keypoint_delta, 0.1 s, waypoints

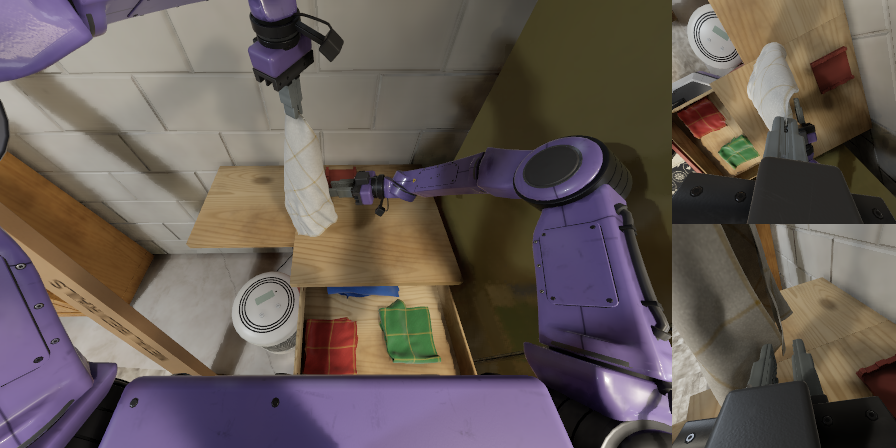R -5 494 487, -93 29 24, 25 0 97, 21. L -85 230 447, 0 98 21, 57 -17 80, 2. Base. Head 0 54. Camera 1531, 0 81 58, 100 0 0

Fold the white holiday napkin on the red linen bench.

R480498509501504494499505494 L501499499497502497502500504 B500500500 E500499
